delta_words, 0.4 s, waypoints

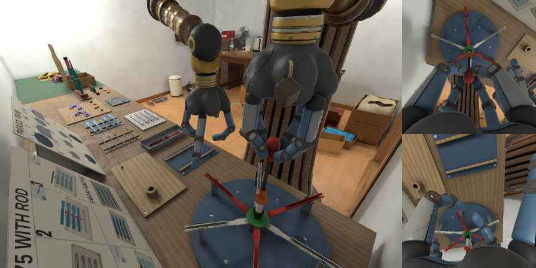R 8 326 491, 0 100 0, 97 0 -25, 27, tips 0 -23 162, 146 0 157, 0 23 163, -146 0 158. L 126 208 279, 0 100 1, -92 0 -38, 22, tips 0 20 180, 21 0 180, 0 -22 180, -20 0 180. Base. Camera 484, -2 53 85, 100 5 0

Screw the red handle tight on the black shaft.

R right 0 tipaway 0 open 1t500501499i499500500m500500499r500500501 L tipaway 0 close 18t500484490i477500486m500524486r522500486 B500500500
